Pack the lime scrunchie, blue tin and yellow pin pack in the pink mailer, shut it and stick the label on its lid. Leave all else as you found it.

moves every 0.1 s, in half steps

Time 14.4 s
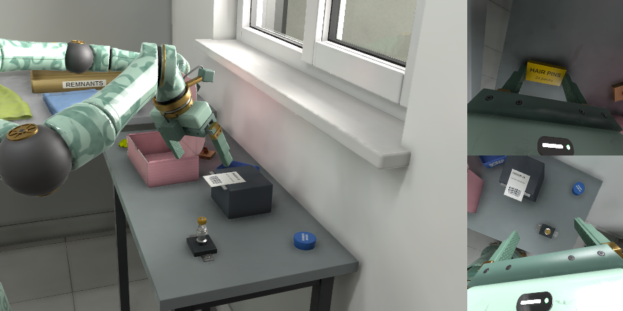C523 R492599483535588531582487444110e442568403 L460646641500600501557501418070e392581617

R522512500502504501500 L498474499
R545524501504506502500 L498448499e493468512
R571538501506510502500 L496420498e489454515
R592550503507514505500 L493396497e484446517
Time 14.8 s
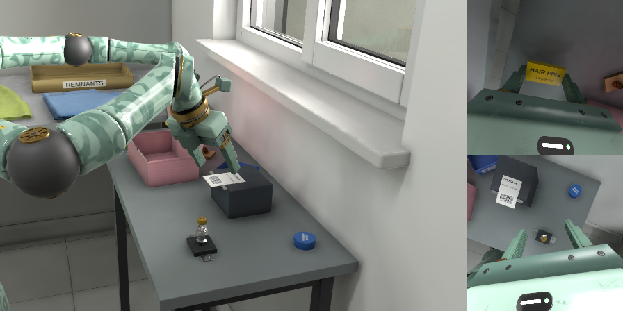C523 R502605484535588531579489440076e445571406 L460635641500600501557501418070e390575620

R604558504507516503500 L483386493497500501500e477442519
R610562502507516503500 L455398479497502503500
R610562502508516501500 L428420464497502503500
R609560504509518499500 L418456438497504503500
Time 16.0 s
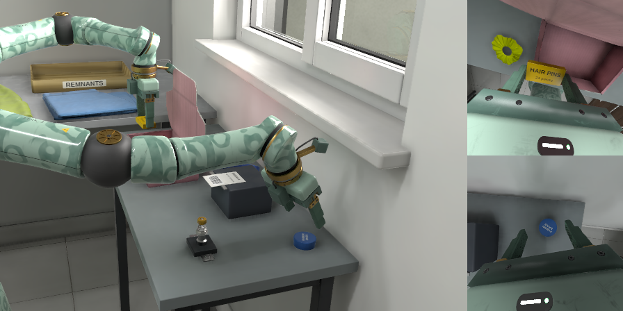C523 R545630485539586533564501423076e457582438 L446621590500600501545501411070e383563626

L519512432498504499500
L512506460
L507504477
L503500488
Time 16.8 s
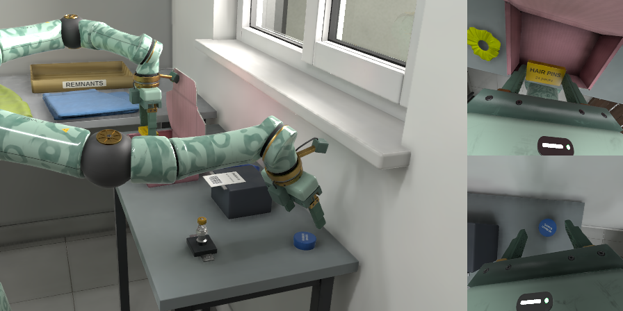C523 R545630485539586533564501423076e457582438 L450623579500600500543500409070e390563620

hold
hold
hold
R497496501
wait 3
R500508500 L500506500
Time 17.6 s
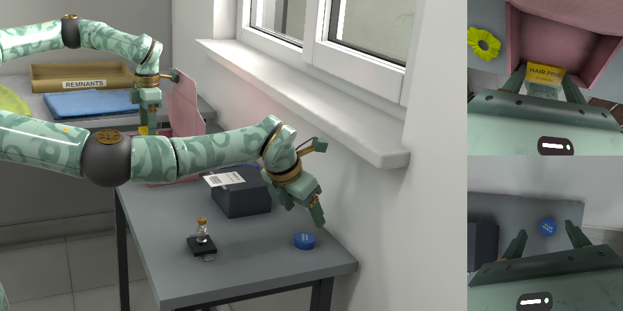C523 R545630485539586533564501423076e457582438 L450623579500600500543500409070e390563620

R502518501 L500518500
R502536501 L498542499
R502550501 L498562499
R502548501 L500572500
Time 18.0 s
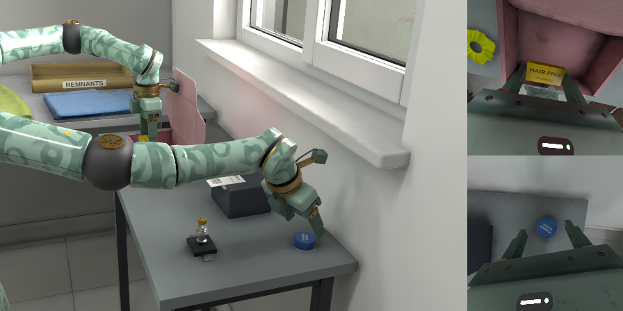C523 R546637485539586533564501423076e457586441 L450631579500600500542500409070e390568620

R500538500 L499570502
R498524499 L497552501
R498514499 L498534499
R500504500 L500520500
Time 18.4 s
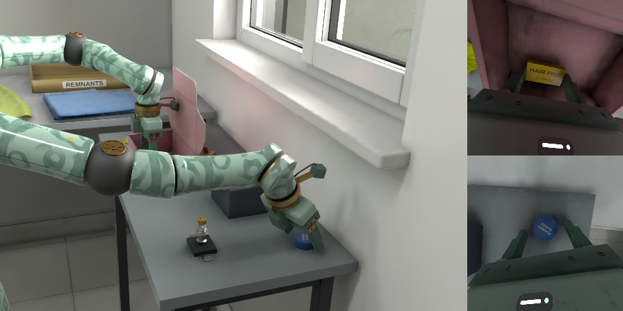C523 R546644485539586533564501423076e456588443 L450644579500600500542500409070e390576620

R500500500500500500466 L498514499500500500511
L498506499
R498498499
hold
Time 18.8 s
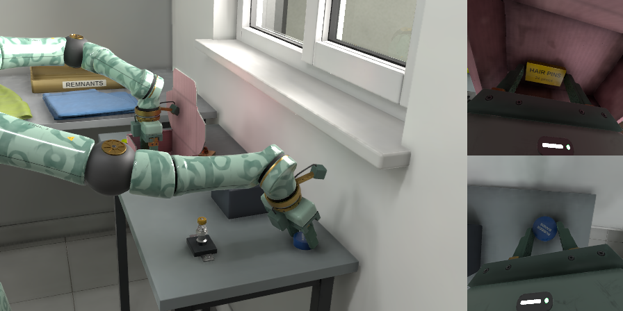C523 R546644485539586533564501423046e457588443 L450646579500600501542501409081e391577620

hold
hold
R498488499 L500490500
R495472502 L500478500
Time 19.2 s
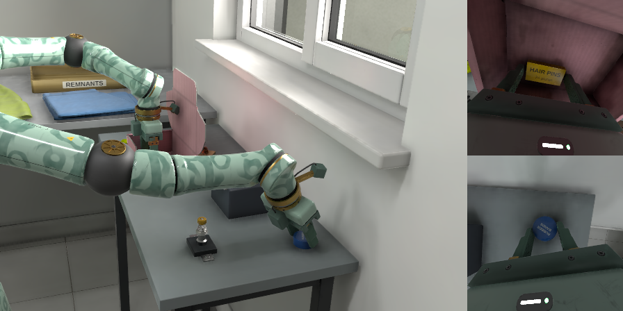C523 R546643485539586533564501423046e457588443 L450645579500600500542500409081e391577620

R481448514e501476466 L498454499
R462432530 L497432503501502498500
R437430548498500504500 L491416516501512498500
R418434563 L484412534502524501500
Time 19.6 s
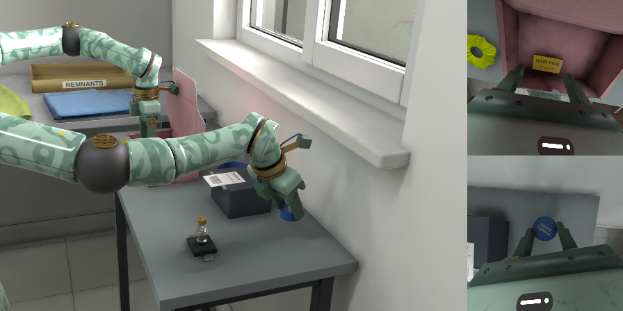C523 R536629493538587532563501423046e456583434 L449629582501600501537500407081e389569622

R407442572498498504500 L470432561502538501500
R402452574500498506500 L459456583500548500519
R399462577498498506500 L452480595497550501500
R396470578498496506500e505474513 L449496596497550501500
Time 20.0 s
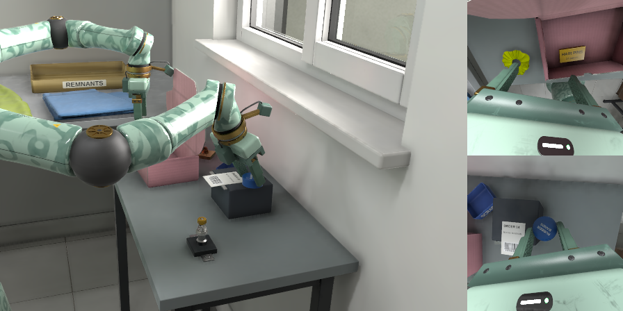C523 R515619509536588532564501423046e456578431 L440621600501600500503500400100e376566631

R396482578498496506500 L453518589499550502500
R396488578498496504500 L456536579500546500500
R397496581497496503500 L467542558502536501500
R399502586497494503500 L478534537503526499500
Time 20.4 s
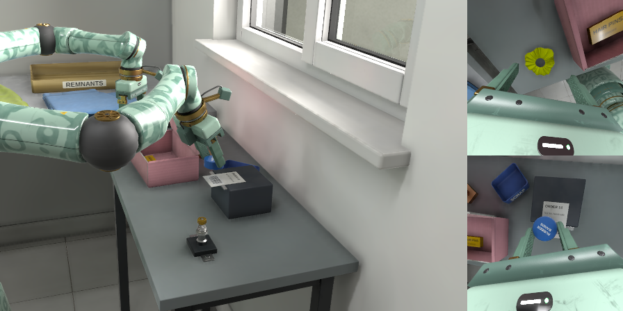C523 R493618527533589531566501425046e458574437 L432628615500600500472500404100e363573637

R407504589 L488524519503516499500
R413506594 L494516510502508501500
R421508602
R428506606501500498500
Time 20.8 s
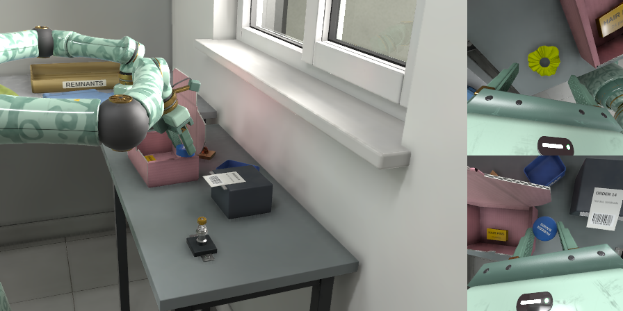C523 R475620548532590530567501426046e459573455 L431631617500600500467500406100e361575638

R435504610502502496500 L498498499
R443504613504502495500
R450504616504502495500
R457502614505504493500
